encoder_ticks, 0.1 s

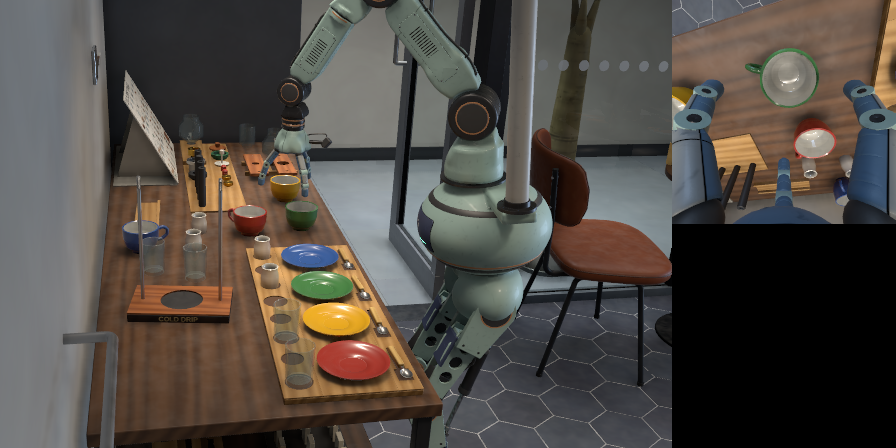R joints 19 30 113 2 31 -75, 419 -153 128, 0 -2 -100, 58 81 -1, 142, tips 0 -80 147, 69 39 147, -69 40 147. Torso joints 304. Base. Camera 499 1905 834, -9 -92 -37, -100 8 5
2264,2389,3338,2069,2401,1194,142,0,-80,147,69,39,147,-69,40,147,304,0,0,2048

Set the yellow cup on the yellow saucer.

2315,2406,3298,2076,2428,1217,122,0,-70,147,58,34,147,-60,35,147,304,0,0,2048
